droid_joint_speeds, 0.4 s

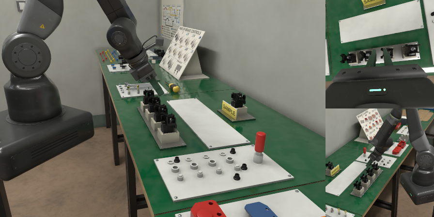R joints 30 29 122 37 -3 -21, 361 -243 131, 45 -30 -85, -70 -71 -12, 20. Torso joints 502. Base. Camera -393 -738 406, 79 50 -35, 54 -84 0

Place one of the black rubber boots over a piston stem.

[0.61, 0.02, -0.21, -0.87, 0.74, 0.30, 0.82, 0.000, 0.000, 0.000, 0.000]
